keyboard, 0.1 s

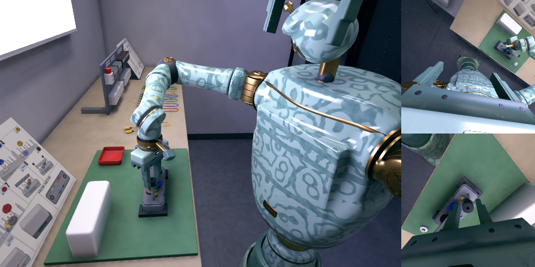R -127 495 599, 0 100 0, -51 -1 -86, 35. L 142 36 383, -15 99 -8, -44 0 90, 110. Base. Camera 631, 2 48 88, 100 -4 0

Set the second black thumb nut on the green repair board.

R> r1 x19
